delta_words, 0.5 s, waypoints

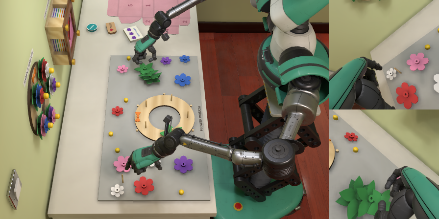R -51 1417 1449, 12 98 -15, -96 7 -28, 16, tips 17 25 106, 17 69 108, 6 43 74, -10 40 66, -21 39 60. L -44 1346 846, 0 100 -1, 100 0 2, 72, tips 15 12 123, 15 -105 124, 6 -44 75, -10 -40 66, -21 -39 60. Base. Camera 1491, 2 77 64, 100 -2 0

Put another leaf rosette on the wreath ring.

R left 7 down 47 away 25 ccw 1t500500500m500500500r500500500l500500500 L right 0 close 1t500500500i500500500m500500500r500500500l500500501 B500500500
